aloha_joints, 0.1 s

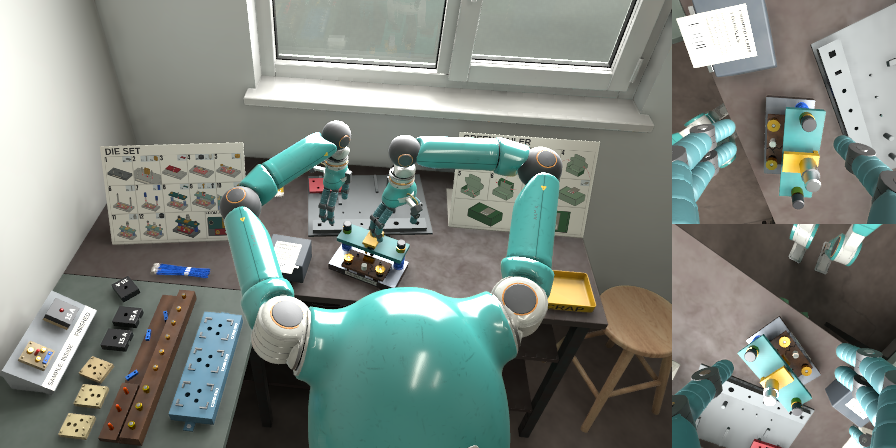R joints 132 57 -79 109 114 -91 -33, 426 -63 1014, 0 0 -100, -42 91 0, 94, tips 0 -56 146, 12 55 146, -12 55 146. L joints 116 45 -66 78 -85 101 28, 566 71 969, 0 -1 -100, 85 -53 0, 91, tips 0 55 146, 12 -52 147, -12 -52 147. Torso joints 395. Base. Camera -542 209 1979, 71 -9 -69, -12 -99 1
[2.023, 0.777, -1.156, 1.361, -1.481, 1.758, 0.490, 0.72, 0.000, 0.055, 0.146, 0.012, -0.052, 0.147, -0.012, -0.052, 0.147, 2.310, 0.991, -1.376, 1.902, 1.989, -1.585, -0.578, 0.75, 0.000, -0.056, 0.146, 0.012, 0.055, 0.146, -0.012, 0.055, 0.146, 0.395, 0.000, 0.000, 0.000]

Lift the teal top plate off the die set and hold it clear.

[2.042, 0.660, -1.175, 1.275, -1.503, 1.734, 0.518, 0.62, 0.000, 0.052, 0.147, 0.012, -0.046, 0.147, -0.012, -0.046, 0.147, 2.220, 1.093, -1.390, 2.022, 1.922, -1.539, -0.771, 0.71, 0.000, -0.055, 0.146, 0.012, 0.051, 0.147, -0.012, 0.051, 0.147, 0.396, 0.000, 0.000, 0.000]
